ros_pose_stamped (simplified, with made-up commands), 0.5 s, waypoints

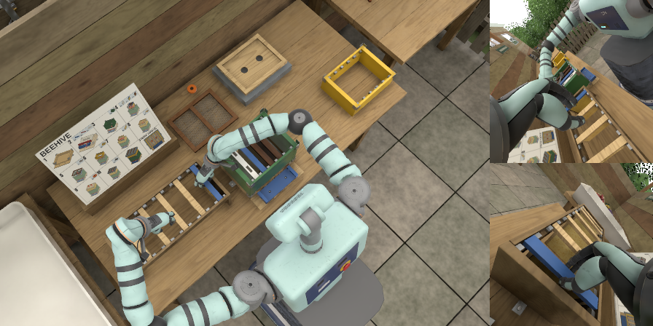R 520 82 151, 0 2 -100, 0 100 2, 17, tips 13 24 104, 17 53 105, 3 53 105. L 425 300 381, 0 0 -100, 0 100 0, 26, tips 12 -20 105, 18 -59 105, 3 -59 105. Base. Camera 48 284 1740, 26 -22 -94, -66 -75 -1
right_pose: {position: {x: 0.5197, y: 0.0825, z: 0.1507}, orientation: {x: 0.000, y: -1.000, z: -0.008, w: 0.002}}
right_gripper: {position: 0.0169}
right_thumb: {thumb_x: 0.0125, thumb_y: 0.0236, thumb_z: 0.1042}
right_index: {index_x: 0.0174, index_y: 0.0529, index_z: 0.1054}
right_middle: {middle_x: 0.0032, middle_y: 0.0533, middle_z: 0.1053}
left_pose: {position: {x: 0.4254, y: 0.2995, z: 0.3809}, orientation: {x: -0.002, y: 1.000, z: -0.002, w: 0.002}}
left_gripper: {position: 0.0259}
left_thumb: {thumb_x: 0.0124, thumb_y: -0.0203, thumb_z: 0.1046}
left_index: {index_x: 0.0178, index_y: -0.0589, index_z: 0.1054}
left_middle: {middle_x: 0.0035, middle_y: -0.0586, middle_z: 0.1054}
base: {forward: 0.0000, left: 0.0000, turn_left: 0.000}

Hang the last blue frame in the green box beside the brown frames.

right_pose: {position: {x: 0.5209, y: 0.0827, z: 0.3435}, orientation: {x: 0.001, y: -1.000, z: -0.009, w: 0.002}}
right_gripper: {position: 0.0024}
right_thumb: {thumb_x: 0.0145, thumb_y: 0.0401, thumb_z: 0.0993}
right_index: {index_x: 0.0169, index_y: 0.0417, index_z: 0.1017}
right_middle: {middle_x: 0.0034, middle_y: 0.0472, middle_z: 0.1033}
left_pose: {position: {x: 0.4251, y: 0.2994, z: 0.3811}, orientation: {x: -0.002, y: 1.000, z: -0.002, w: 0.002}}
left_gripper: {position: 0.0255}
left_thumb: {thumb_x: 0.0125, thumb_y: -0.0207, thumb_z: 0.1046}
left_middle: {middle_x: 0.0035, middle_y: -0.0593, middle_z: 0.1054}
base: {forward: 0.0001, left: 0.0001, turn_left: 0.000}
